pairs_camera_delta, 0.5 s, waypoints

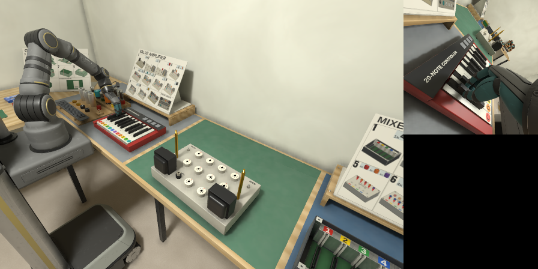R -468 -121 1132, -5 87 49, 69 39 -61, 5, tips 12 32 105, 19 49 105, 4 51 107. Base. Camera 610, 5 -83 -56

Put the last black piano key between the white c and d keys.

position x=+0 y=-1 z=-1 rotation rx=+0.6 ry=-0.5 rz=-0.5 grip=+6 thumb thumb_x=+0 thumb_y=-4 thumb_z=+1 index index_x=+0 index_y=+4 index_z=+0 middle middle_x=+0 middle_y=+3 middle_z=+0 | base forward=+0 left=-1 turn_left=+0.0
